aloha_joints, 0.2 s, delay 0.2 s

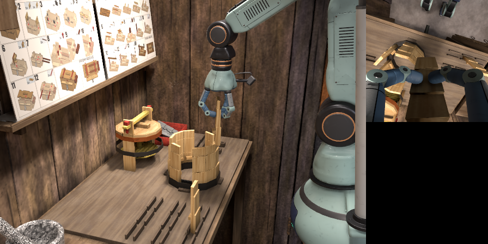R joints 5 -9 125 2 55 -84, 311 -27 278, 0 1 -100, 21 98 1, 14, tips 0 -16 131, 12 4 131, -14 8 132. Torso joints 274. Base. Camera 52 1042 675, 31 -88 -35, -94 -33 0
[0.096, -0.152, 2.189, 0.027, 0.967, -1.467, 0.10, 0.000, -0.016, 0.131, 0.012, 0.004, 0.131, -0.014, 0.008, 0.132, 0.274, 0.000, 0.000, 0.000]

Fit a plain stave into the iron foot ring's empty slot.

[0.373, -0.085, 2.076, 0.045, 1.032, -1.920, 0.00, 0.000, -0.014, 0.130, 0.006, 0.005, 0.128, -0.006, 0.004, 0.128, 0.274, 0.000, 0.000, 0.000]
